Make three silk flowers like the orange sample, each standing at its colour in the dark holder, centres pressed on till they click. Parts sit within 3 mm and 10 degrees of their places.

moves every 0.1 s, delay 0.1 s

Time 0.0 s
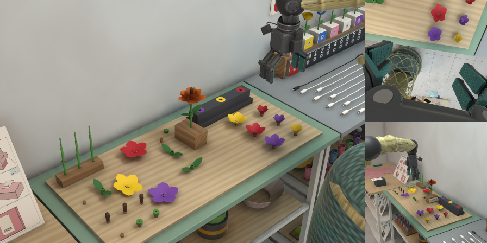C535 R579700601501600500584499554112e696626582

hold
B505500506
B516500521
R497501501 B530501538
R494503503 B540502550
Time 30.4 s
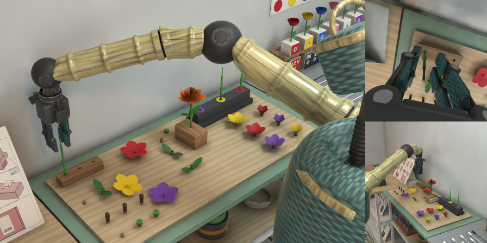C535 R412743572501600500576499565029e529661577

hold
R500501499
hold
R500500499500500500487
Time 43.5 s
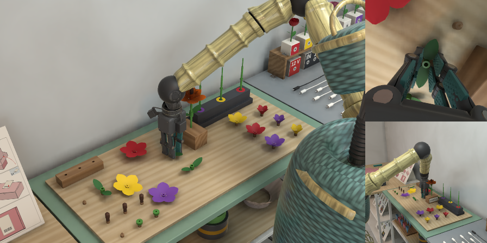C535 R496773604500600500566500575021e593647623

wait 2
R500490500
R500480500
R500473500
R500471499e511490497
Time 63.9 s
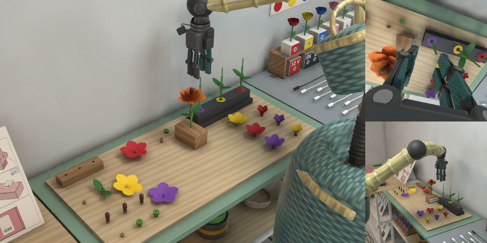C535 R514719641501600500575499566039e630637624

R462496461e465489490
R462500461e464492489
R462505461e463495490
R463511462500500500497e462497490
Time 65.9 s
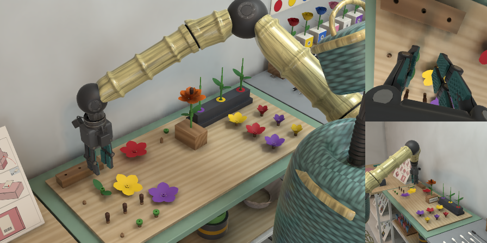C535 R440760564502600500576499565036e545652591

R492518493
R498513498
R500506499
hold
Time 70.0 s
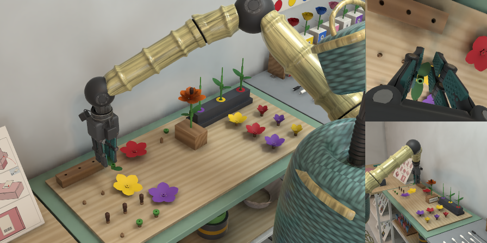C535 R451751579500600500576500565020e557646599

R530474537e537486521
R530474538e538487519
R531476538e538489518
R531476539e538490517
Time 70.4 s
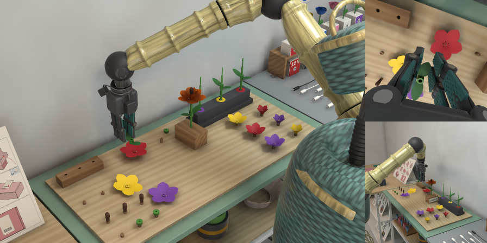C535 R462742593500600500576500565020e574640608

R531477539e538492516
R531478539e537494515
R531478539e537495514
R531477539e537495513
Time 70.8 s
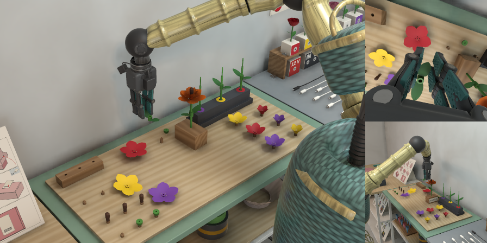C535 R478731612500600500576500565020e591637615

R531477539500499499500e536496511
R531478540e535497510
R532481540e534500510
R533484541e534502510
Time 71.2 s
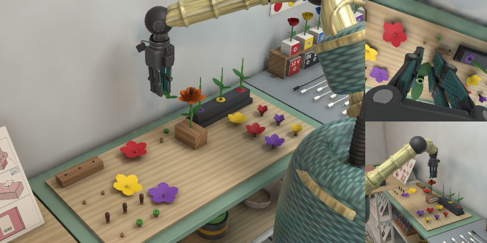C535 R492722630501600499575500566020e606637620

R533489542e532504510
R533493542e531505510
R532496540e529507509
R530498538e526508508
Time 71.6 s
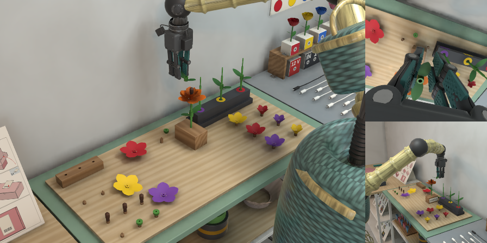C535 R505719646501600499575500566020e620639625

R525500532
R519504524
R511509513
R504513505
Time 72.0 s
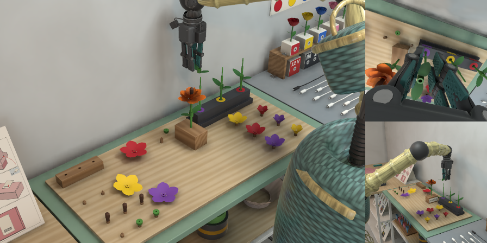C535 R514722657501600499575500566020e627642627

R501510502
hold
hold
hold
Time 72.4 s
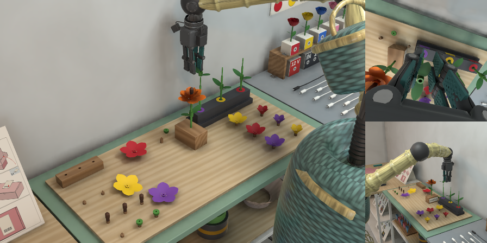C535 R514724657501600499575499566020e627642627

hold
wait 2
R499499498
hold
hold
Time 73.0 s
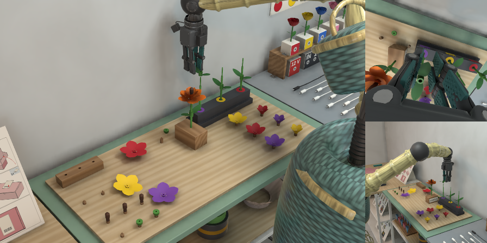C535 R514723657501600499575499566020e627642627

R500500500
hold
R500502500
R500505500
R500507500e502506504
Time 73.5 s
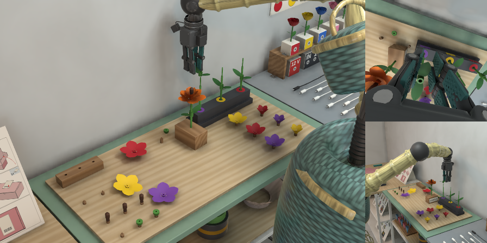C535 R514724657501600499575499566020e627643627

R500508500e502506504
R501512500
R500517499
R500518499
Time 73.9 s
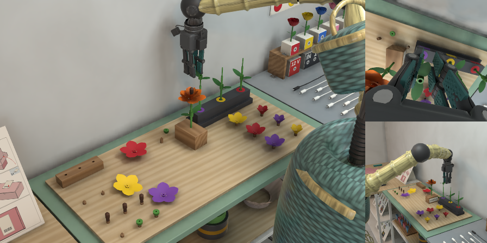C535 R514730657501600499575499566020e627645629

R500515499
R500514500
R500515500
R500519500e499509505
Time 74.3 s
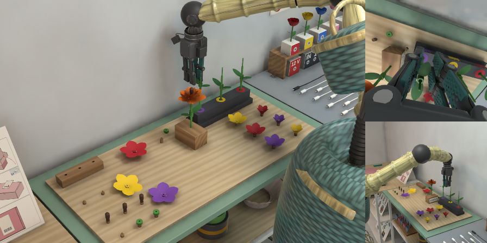C535 R514736657501600499575499566020e626647630

R500523500e499511506
R500522499
R500515499
R500507499
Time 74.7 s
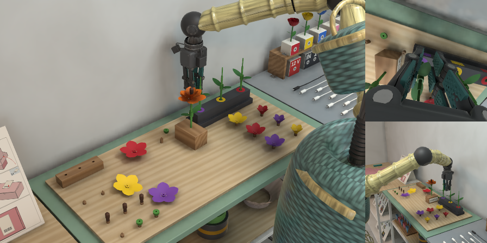C535 R514745657502600499575499566020e625650632

hold
hold
hold
R499500500500500500519
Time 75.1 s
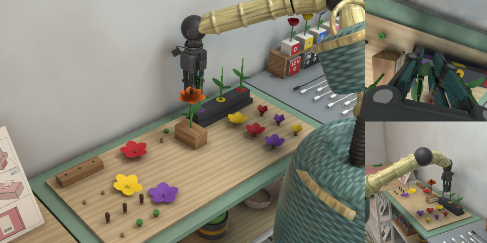C535 R514746657501600499575499566020e625651632

hold
R500500499
hold
R500494499
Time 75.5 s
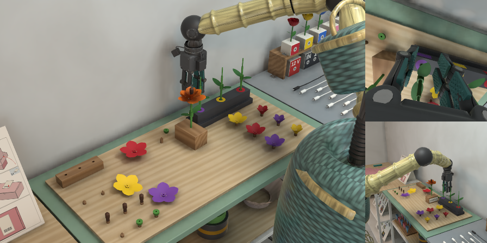C535 R514747657501600499575499566039e625651632

R500484500
R500472499e505492496
R500462499e507489494
R499460499e505487492
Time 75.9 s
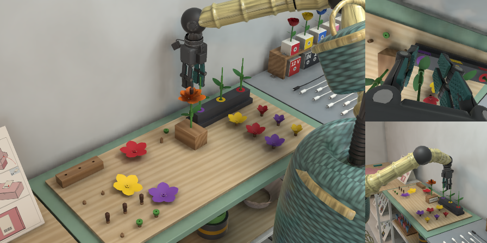C535 R514733657501600499575500566039e627647630

R497462498500501500500e502486492
R494472495500505500500e497488493
R490485491500509500500e491490493
R486496488500513500500e486492493
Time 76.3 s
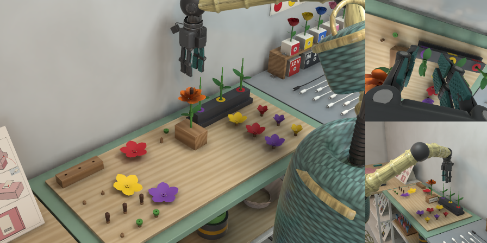C535 R511723655501600499581500558039e626642627

R482502486500516500500e482492493
R480506485500518500500e479493493
R480509485500518500500e479495494
R481512485500519500495e479496494
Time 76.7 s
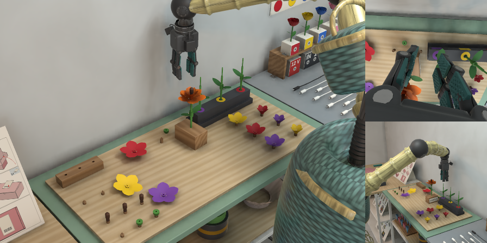C535 R502727648501600499594499534039e617639624

R482513485500519500500e479495493
R482514485500518500500e479495492
R481513484500518500500e479496492
R482513486500518500500e480497493
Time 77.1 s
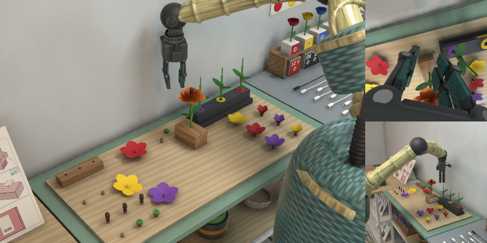C535 R496732643501600499599499510034e607637621

R485514488500516500500e482498494
R489519491500511501500e485502497
R494527495500506501500e489507501
R498532498e491511505
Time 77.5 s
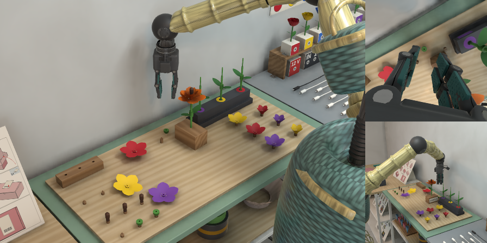C535 R491741639501600499600499492034e600638619

R500532500e493512506
R500530499e493512506
R500531499e492513506
R500531500e491512505
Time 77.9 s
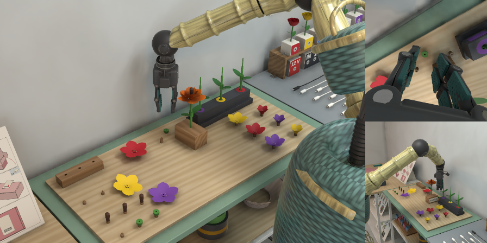C535 R490757639501600499600499492034e597643622

R500531500e491513505
R500527500e492512505
R500522500e494510504
R500514500e496506502
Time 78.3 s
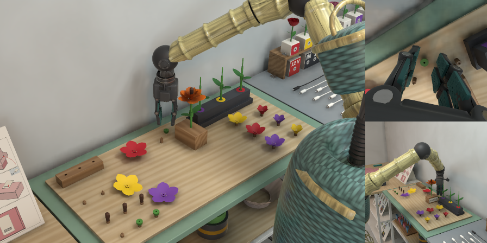C535 R491767639501600499600499492034e593648624

R500506499e498503501
Re500500500
hold
hold
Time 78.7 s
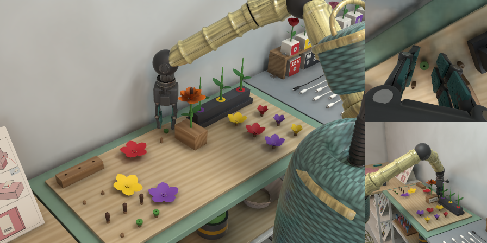C535 R491768639500600499600500492034e593649624

R500506500
R500512500
R500513500
R500510500
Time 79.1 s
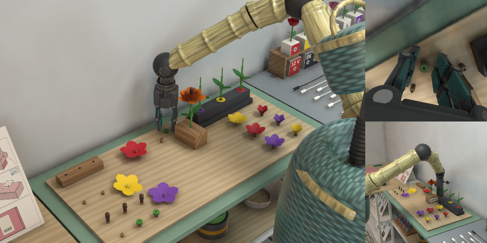C535 R491773639501600499600499492034e591651624

Re499504502
R500501499
hold
R500500500500500500492
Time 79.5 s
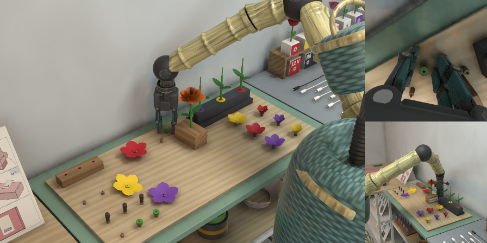C535 R491774639500600499600500492034e591651625

hold
hold
hold
R500500500500500500485
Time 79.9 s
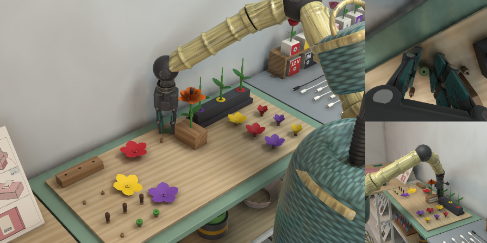C535 R491774639500600499600500492026e591652625

hold
hold
hold
R500499499501500500493
R500499499501500500504
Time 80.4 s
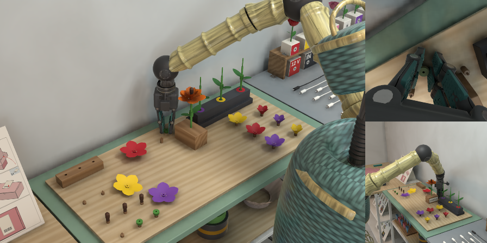C535 R491774639500600500600500492017e591651625

hold
R500500500
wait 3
R500490500
R500480500
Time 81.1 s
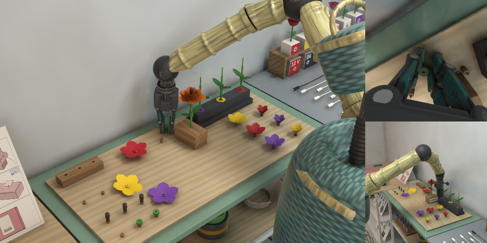C535 R491774639500600500600500492017e591650624

R500473499e509490498
R500471499
R500470500
R500469499
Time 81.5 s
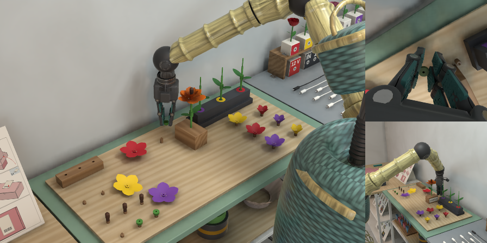C535 R491760639500600500600500492017e595645622

R500470499e508490496
R500470500e509492497
R504470503499497499500
R509468506499493499500
